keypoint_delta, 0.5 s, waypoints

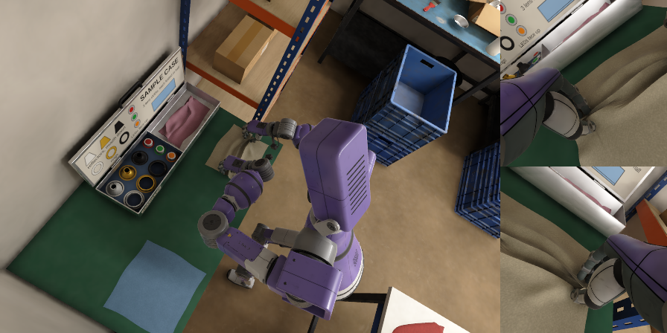R 291 1159 643, -5 100 2, -87 -5 49, 18, tips 19 32 124, 21 65 125, 4 66 125, -12 66 122. L 205 1159 480, -4 100 3, 88 5 -48, 12, tips 18 -35 125, 21 -62 125, 4 -62 126, -12 -63 121. Base. Camera 1175, 23 89 39, 97 -25 0

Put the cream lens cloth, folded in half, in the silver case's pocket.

R500503500505501498497500502t500498501i500501501m500499500r500500500 L499503500491499506511500495t501502501i499515496m501514494r501515495 B500500500
